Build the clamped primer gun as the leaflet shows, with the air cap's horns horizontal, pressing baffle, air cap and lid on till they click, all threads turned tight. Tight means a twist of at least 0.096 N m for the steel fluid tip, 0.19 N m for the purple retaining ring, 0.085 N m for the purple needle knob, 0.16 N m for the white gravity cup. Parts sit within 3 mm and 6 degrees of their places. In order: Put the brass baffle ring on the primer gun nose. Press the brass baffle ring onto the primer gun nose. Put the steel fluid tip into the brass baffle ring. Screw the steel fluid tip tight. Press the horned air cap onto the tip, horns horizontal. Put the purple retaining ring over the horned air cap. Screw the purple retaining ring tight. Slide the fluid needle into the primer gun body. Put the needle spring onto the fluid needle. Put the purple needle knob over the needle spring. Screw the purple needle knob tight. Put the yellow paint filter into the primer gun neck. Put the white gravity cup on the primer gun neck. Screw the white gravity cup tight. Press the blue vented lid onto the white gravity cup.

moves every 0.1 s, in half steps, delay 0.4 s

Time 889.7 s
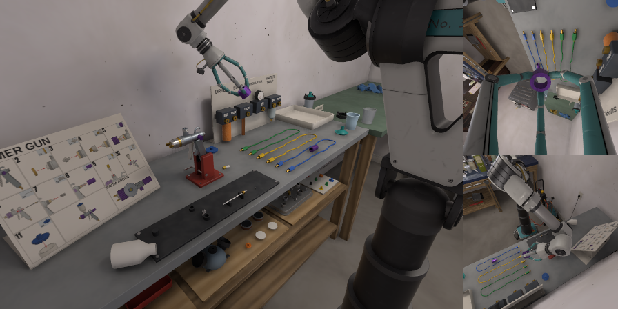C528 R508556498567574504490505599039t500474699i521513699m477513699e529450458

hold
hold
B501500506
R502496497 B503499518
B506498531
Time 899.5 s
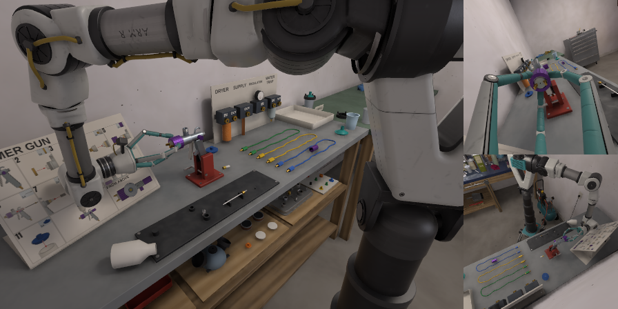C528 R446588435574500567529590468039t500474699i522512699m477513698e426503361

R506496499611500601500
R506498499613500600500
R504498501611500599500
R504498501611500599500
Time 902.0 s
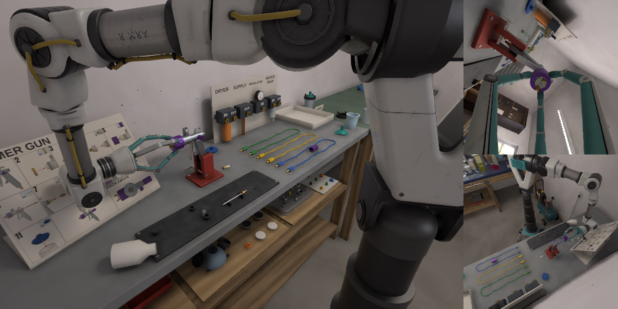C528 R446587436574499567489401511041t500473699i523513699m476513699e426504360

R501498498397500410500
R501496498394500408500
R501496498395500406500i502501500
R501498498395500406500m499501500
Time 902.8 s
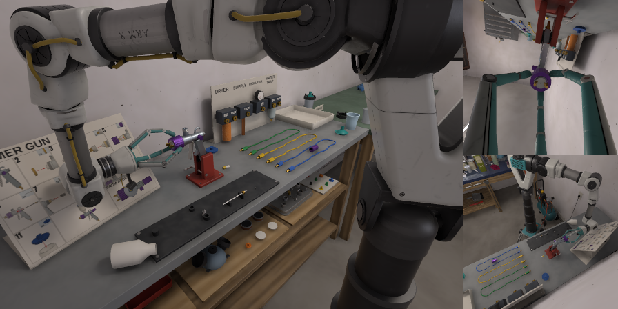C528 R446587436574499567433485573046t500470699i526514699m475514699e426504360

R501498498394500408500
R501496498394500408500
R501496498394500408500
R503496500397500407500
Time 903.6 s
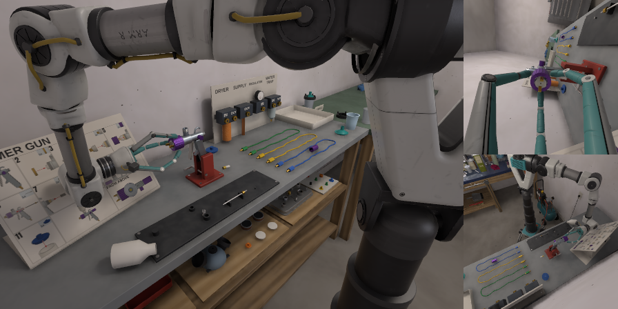C528 R446587435574500567489599512049t500469699i527516699m473516699e426504360

R501496498395500406500
R501498498395500406500
R503498500395500406500
R503498500394500408500
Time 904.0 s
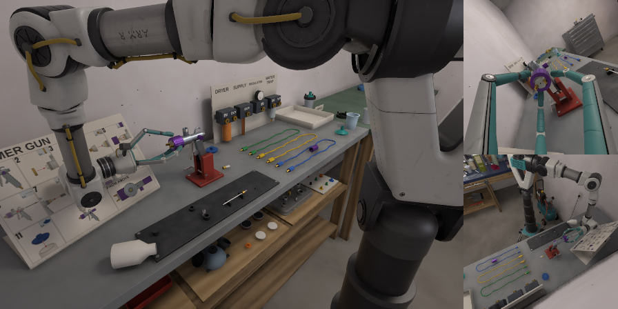C528 R446587435574500567538582458049t500469699i527516699m473516700e426504360

R503496500394500408500
R503496500394500408500
R504498498402500411500
R504498498428500436500
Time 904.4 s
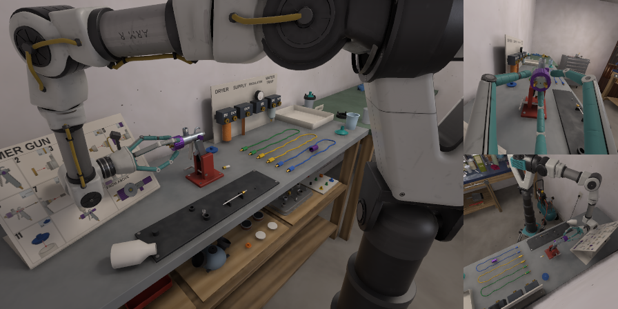C528 R446587435574500567566519427049t500469699i527516699m473516700e426504360

R504498498458500463500
R503496500
hold
hold
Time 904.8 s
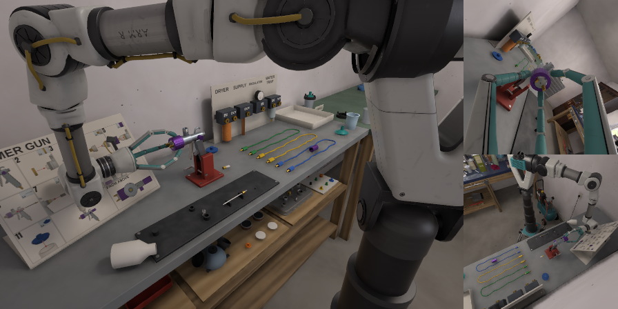C528 R446587435574500567557446438049t500469699i527516699m473516700e426504360

hold
R503498500506500505500t500504501i496497500m505497500
R503498500516500512500
R503498500532500527500t500504500i496497500m505497499
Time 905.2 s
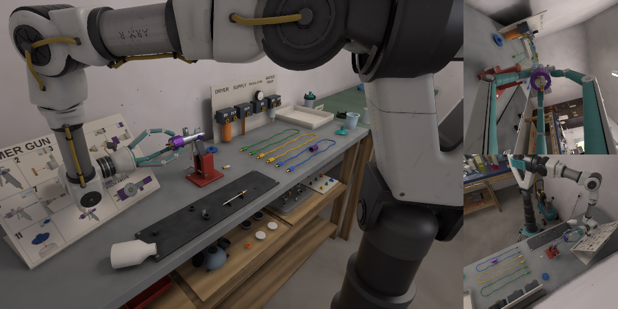C528 R446587435574500567550433445049t500469699i527516699m473516700e426504360

R503496500549500545500i499500500
R503496500572500564500t500508498i490495497m509494497
R503496500591500581500t500515496i481491494m517489494
R501496498603500593500t500519494i476488492m523485492
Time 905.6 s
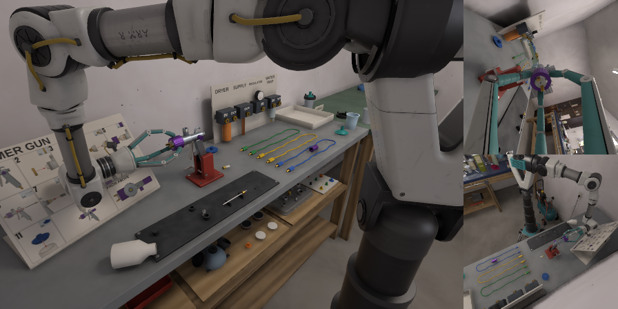C528 R446588435574500567554440441042t500472700i525513700m477514700e426504360

R501496498609500597500
R502496497611500599500i478488493
R502498497611500599500m522484492
R502498497613500600500
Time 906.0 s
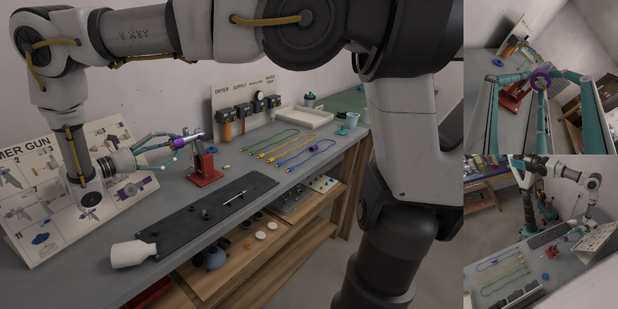C528 R446587436574500567567495426039t500474699i522513699m478514699e426504360

R502498497613500600500
R501496498613500600500
R501496498611500599500
R501496498611500599500
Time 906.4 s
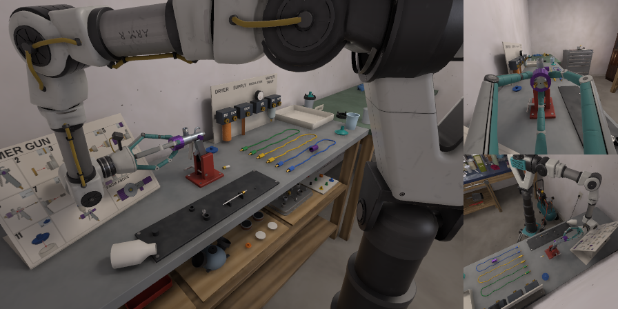C528 R446587436574500567548570447038t500474699i522513699m478514699e426504359

R501496498613500600500
R501496498613500600500
R502496497613500600500
R502496497613500600500i477489492m521483492
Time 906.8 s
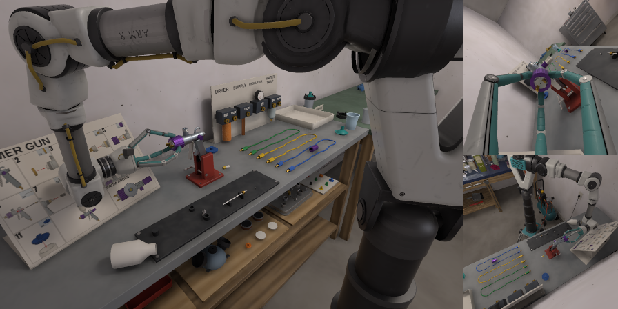C528 R446587436574500567498600502039t500474699i522513699m478514699e426504359

R502496497613500600500
R501496498613500600500
R501496498611500599500
R501496498611500599500
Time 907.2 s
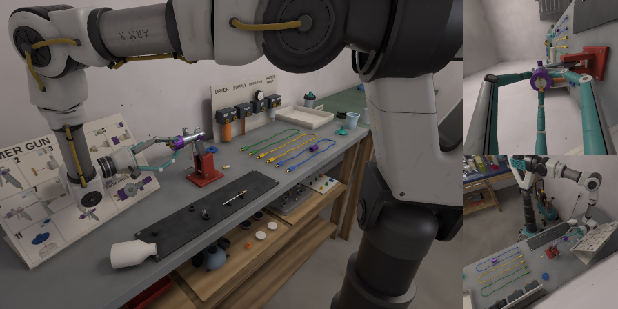C528 R446587436574500567449566556039t500474699i522513699m478514699e426504359

R502496497611500599500
R502496497613500600500
R502496497613500600500
R502496497613500600500
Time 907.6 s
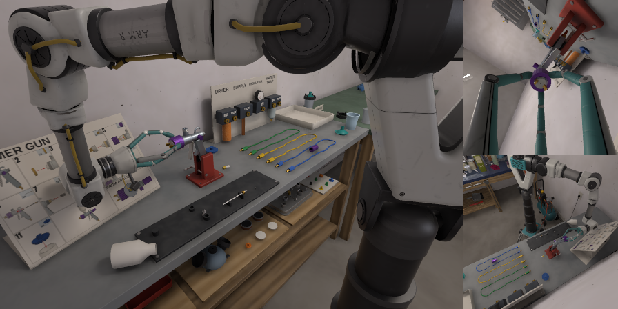C528 R446587436574500567433490574039t500474699i522513699m478513699e426504359

R502496497608500596500
R502496497585500577500
R502496497557500551500
R502496497530500527500
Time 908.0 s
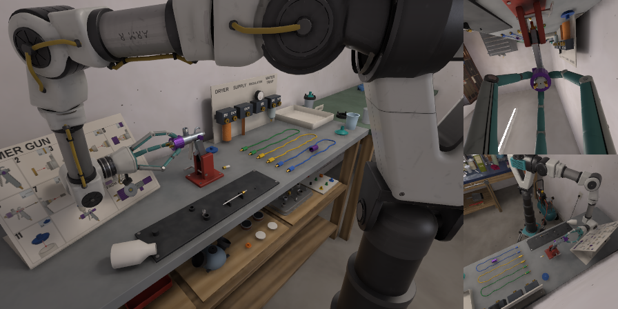C528 R446587436574500567459420544039t500474699i522513699m478513699e426504359

R502498497513500512500
hold
hold
hold
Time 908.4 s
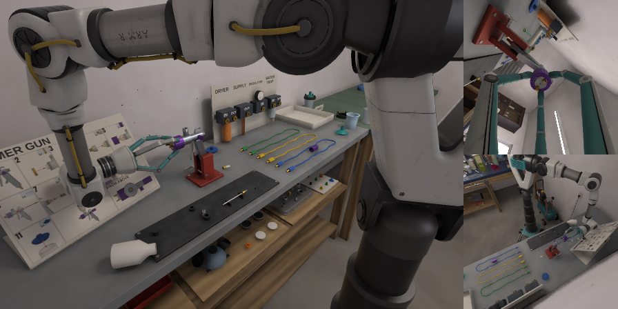C528 R446587436574500567491401509039t500474699i522513699m478513699e426504359

R502496497495500496500t500513497i483491495m516487495
R502496497486500489500t500504499i494497498m506496498
R502496497471500476500t500499500i501500500m499500500
R502498497453500459500t500499500i501500500m499501500
R502498497433500439500t500499500i502500500m499502500
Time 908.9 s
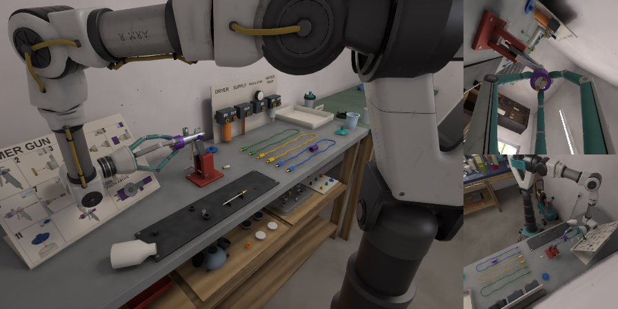C528 R446587436574500567493400507039t500474699i522513699m478513699e426504359

R501498498415500423500t500498500i502500500m498502500
R503498500402500414500
R503496500399500409500
R503496500397500407500i501501500m499501500
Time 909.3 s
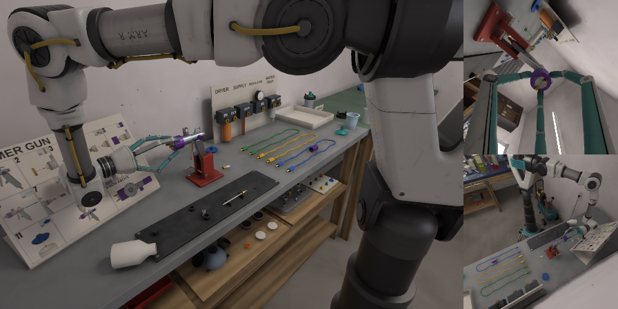C528 R446587436574500567479405524043t500472699i523515699m476513699e426504359

R503496500397500407500i502501500
R503498500395500406500t500499500
R503498500394500408500m499500500
R504498498394500408500
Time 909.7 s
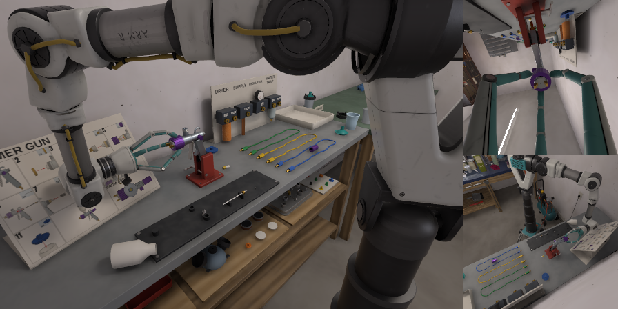C528 R446587436574500567442448563046t500470699i525515699m474515699e426504359

R503496500395500406500t500499501
R503496500395500406500
R503496500395500406500
R503498500395500406500
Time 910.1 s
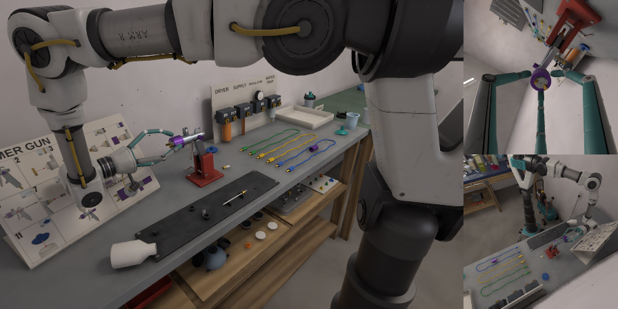C528 R446587436574500567434523572049t500469699i527516699m473516699e426504359

R503498500397500407500
R503498500397500407500
R503498500395500406500
R503496500395500406500
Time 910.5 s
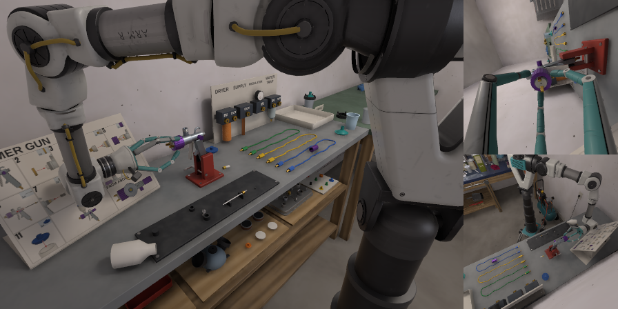C528 R446587436574500567464585539050t500468700i527516699m473515699e426504359

R504496498395500406500
R502496497395500406500
R501498498395500406500
R501498498395500406500
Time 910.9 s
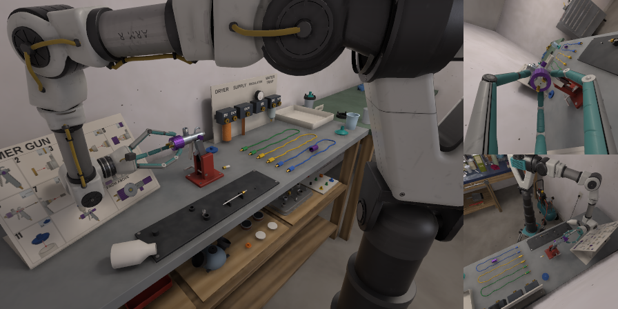C528 R446587436574500567514598484050t500468700i527516699m473515699e426504359

R503498500395500406500
R503498500397500407500
R503496500396500409500
R503496500394500408500
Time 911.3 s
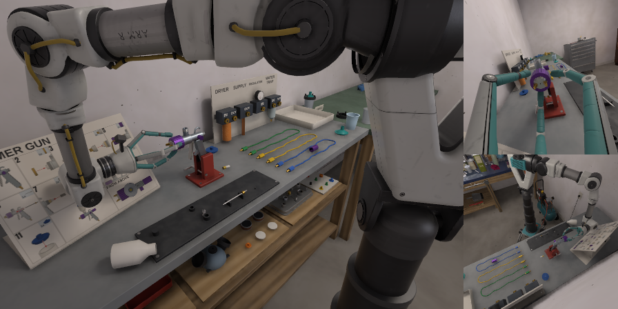C528 R446587436574500567556555438050t500468700i527516699m473515699e426504359

R503496500401500413500
R503498500427500435500
hold
hold
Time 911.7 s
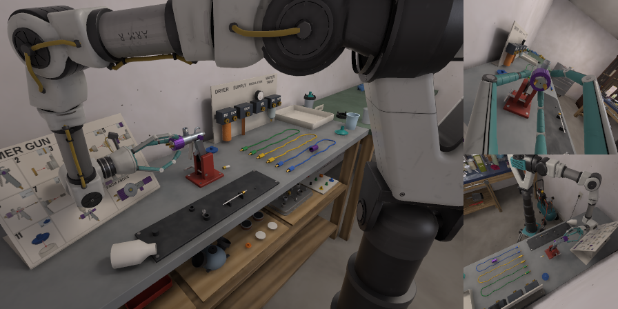C528 R446587436574500567566481427050t500468700i527516699m473515699e426504359

hold
hold
hold
R504498498506500505500t500506500i496497500m504498500
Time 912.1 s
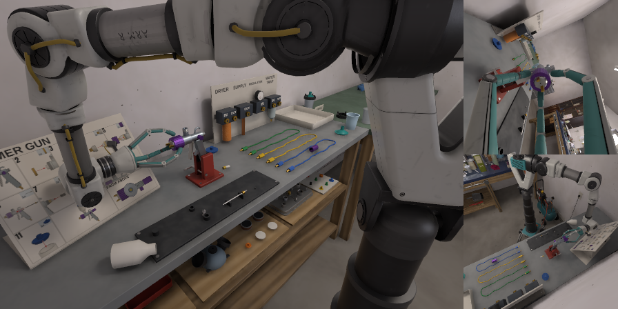C528 R446587436574500567551435443050t500468700i527516699m473515699e426504359

R504498498513500512500
R504498498530500527500t500506500m504498500
R503496500549500545500t500501499i500500501m504498500
R503496500572500564500t500505499i494498499m505497499
R503496500591500581500t500512496i485492495m513492496
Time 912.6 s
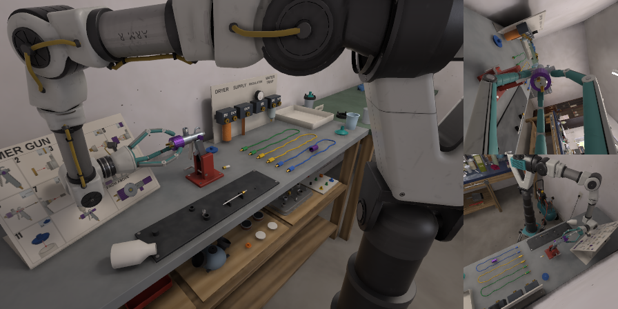C528 R446587436574500567551436443045t500471700i525515699m475515699e426505359

R503496500603500593500t500520494i478488492m520487492
R503496500609500597500t500520494i478487492m521485492
R502496497611500599500
R502496497611500599500
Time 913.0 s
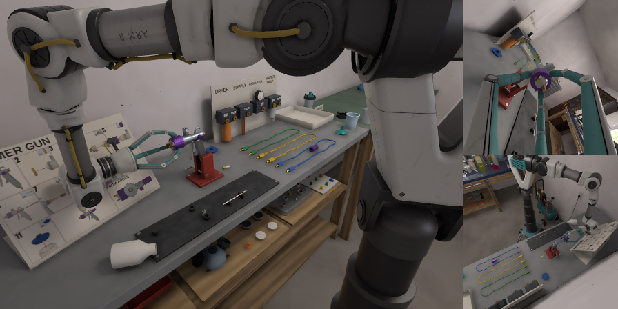C528 R446588436574500567564469430041t500473700i524513700m478514700e426504359

R502496497613500600500i479488493m520484492
R502496497613500600500
R502496497613500600500
R502496497611500599500
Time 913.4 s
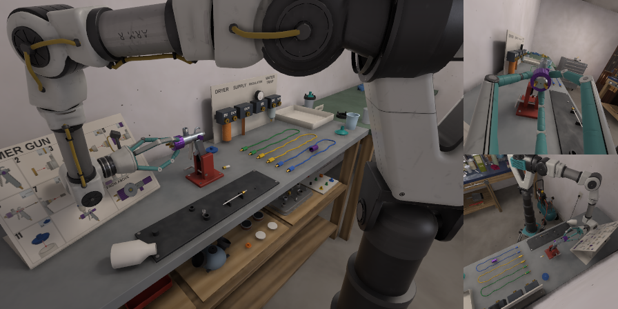C528 R446587436574500567560546434039t500474699i522513699m479514699e426504359

R502496497611500599500
R502496497613500600500
R502496497611500601500
R502498497611500601500
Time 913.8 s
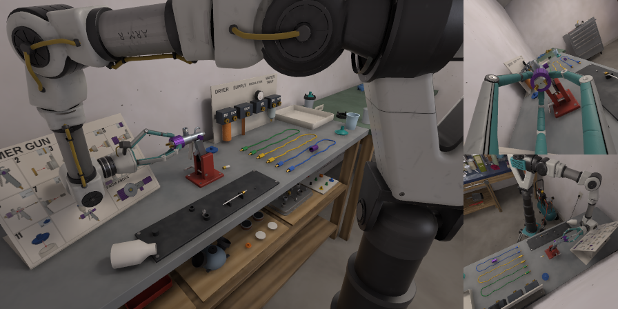C528 R446587436574500567518596480039t500474699i522513699m478514699e426504359

R502498497610500600500m520483492
R502498497611500599500
R502498497613500600500
R502496497613500600500
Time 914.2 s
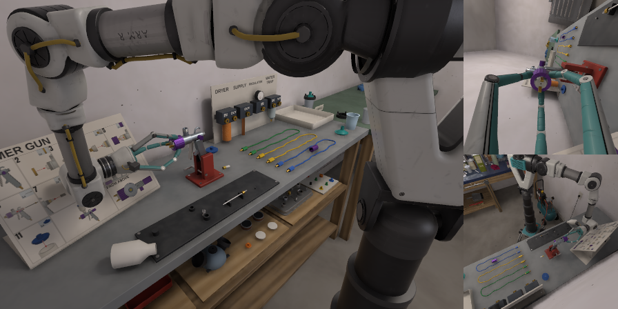C528 R446587436574500568465585539039t500474699i522513699m478514699e426504359

R502496497611500601500
R501496498610500600500
R501496498610500600500i479487493m520482492
R502498497613500600500
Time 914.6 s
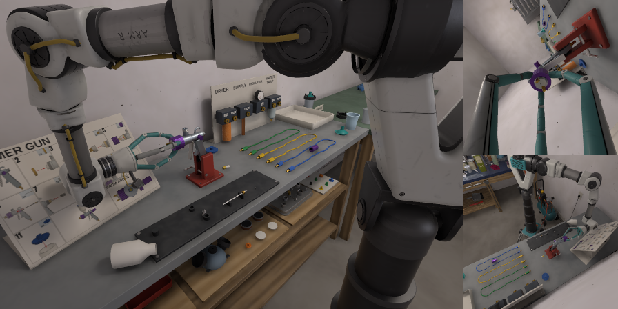C528 R446587436574500568434519572039t500474699i522513699m478514699e426504359

R502498497613500600500
R502498497608500596500
R502496497585500577500
R502496497557500551500
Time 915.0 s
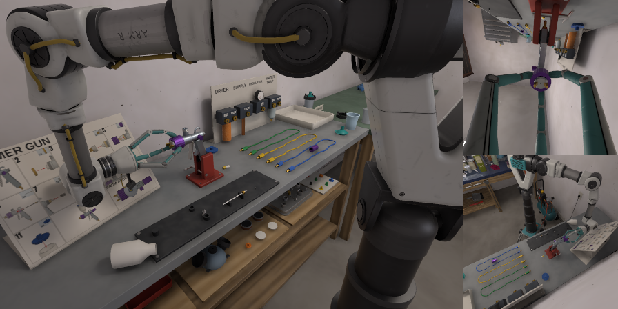C528 R446587436574500567445441560039t500474699i522513699m478514699e426504358

R501496498531500528500
Ri479487493m519482492
hold
hold
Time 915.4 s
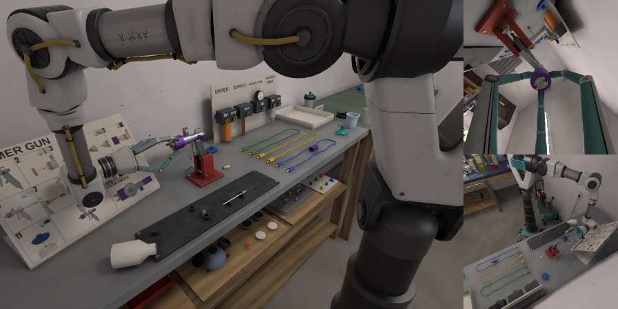C528 R447587436574500567486402515039t500474699i523513699m479513699e426504358

hold
R502498497494500495500t500514496i485491495m515486494
R502498497487500488500t500505499i495497499m505495499
R502498497472500474500t500499500i501500500m500501500
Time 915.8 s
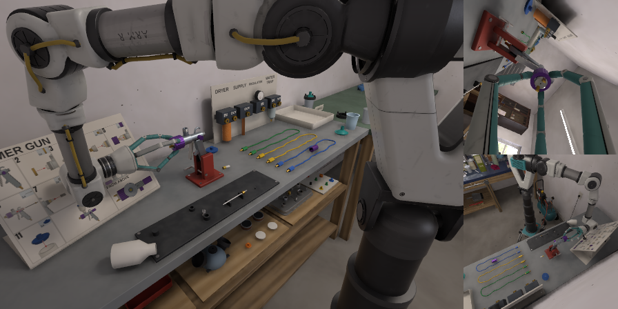C528 R446587436574500567494400506039t500474699i522513699m478513699e426504358

R502498497454500458500t500499500i501500500m499501500
R504498498433500439500t500499500i502500500m499502500
R503498500414500425500t500498500i502500500m498502500
R503498500402500414500t500498500i502500500
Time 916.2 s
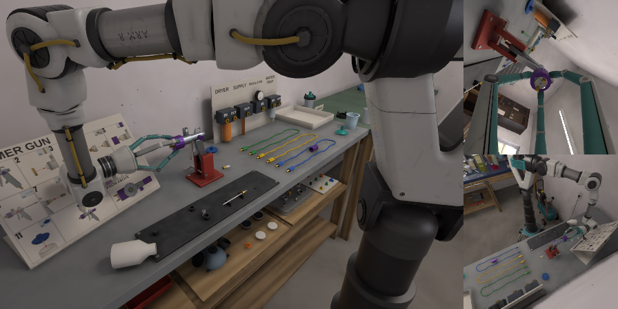C528 R446587436574500567491401510040t500473699i522514699m477513699e426504358

R503496500397500410500
R503496500397500407500m499501500
R503496500395500406500t500499500i501501500m499500500
R503496500395500406500m498500500
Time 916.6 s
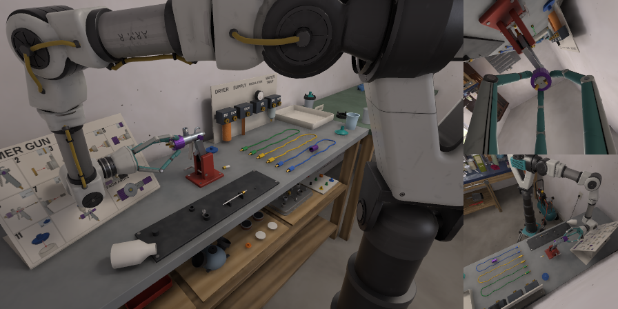C528 R446588436574500567460420544045t500471699i525515700m475515699e426504358

R503498500395500406500
R503498500395500406500
R503498500395500406500
R503496500395500406500
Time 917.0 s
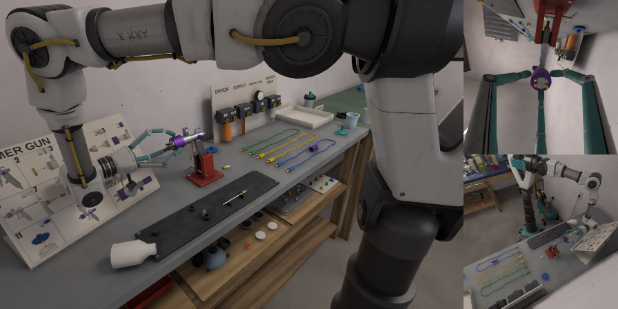C528 R446587436574500568433483573048t500469699i526515700m474515699e426504358

R503496500395500406500
R503496500395500406500
R503498500395500406500
R501498498395500406500
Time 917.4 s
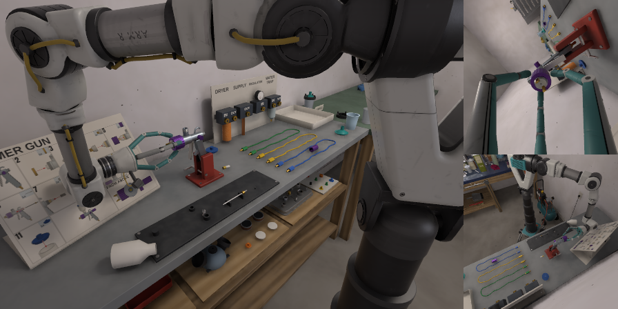C528 R446587436574500568445557560049t500469699i527516700m473515699e426504358

R502498497395500406500
R502498497395500406500
R504498498395500406500
R503498500395500406500
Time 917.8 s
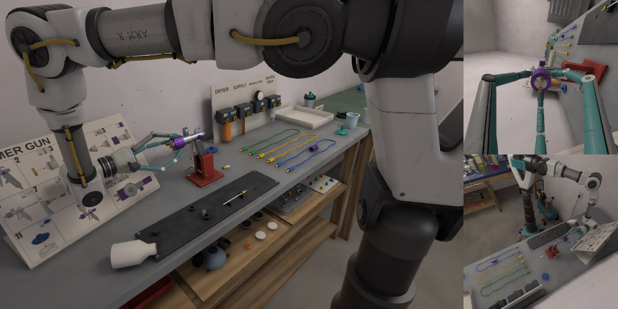C528 R446587436574500567488598513049t500469699i527516700m473515699e426504358

R503496500395500406500
R503496500395500406500
R503496500395500406500
R503498500395500406500
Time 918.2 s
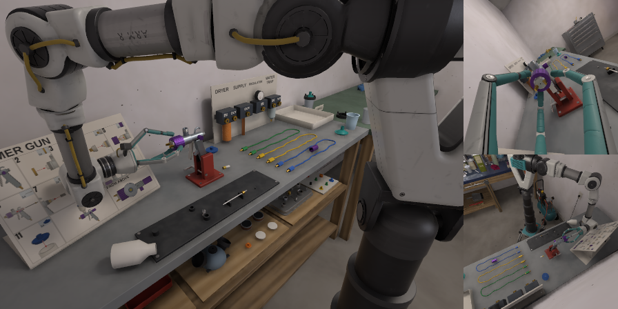C528 R446587436574500567538583459049t500469699i527516700m473515699e426504358

R503498500395500406500
R503498500395500406500
R503498500401500413500
R503498500428500436500
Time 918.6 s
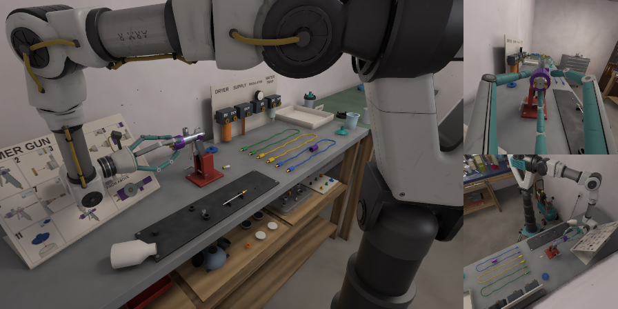C528 R446587436574500567566520427049t500469699i527516700m473515699e426504358

R503496500458500463500
hold
hold
hold
